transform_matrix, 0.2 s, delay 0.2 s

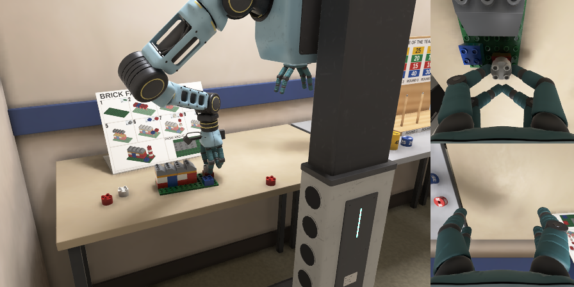R 366 -187 256, 0 0 -100, 0 100 0, 112, tips 19 -66 131, 19 66 131, -19 66 131, -19 -66 131. L 283 191 40, -2 -8 -100, 99 -11 -1, 25, tips 18 19 130, 19 -22 131, -19 -6 126, -19 6 126. Base. Camera -668 616 510, 85 -39 -35, -42 -91 -2
right matrix: -1.000 0.000 0.000 0.366 0.000 1.000 0.004 -0.187 0.000 0.004 -1.000 0.256; gripper: 0.112; thumb: 0.019 -0.066 0.131; index: 0.019 0.066 0.131; middle: -0.019 0.066 0.131; ring: -0.019 -0.066 0.131
left matrix: 0.110 0.994 -0.018 0.283 0.991 -0.111 -0.076 0.191 -0.078 -0.009 -0.997 0.040; gripper: 0.025; thumb: 0.018 0.019 0.130; index: 0.019 -0.022 0.131; middle: -0.019 -0.006 0.126; ring: -0.019 0.006 0.126
base: 0.000 0.000 0.000

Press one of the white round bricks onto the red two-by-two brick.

right matrix: -1.000 0.001 -0.001 0.367 0.001 1.000 0.004 -0.186 0.001 0.004 -1.000 0.256
left matrix: 0.110 0.994 -0.021 0.282 0.990 -0.112 -0.086 0.192 -0.088 -0.011 -0.996 0.044; gripper: 0.043; thumb: 0.018 0.029 0.130; index: 0.019 -0.032 0.131; middle: -0.019 -0.022 0.129; ring: -0.019 0.022 0.129
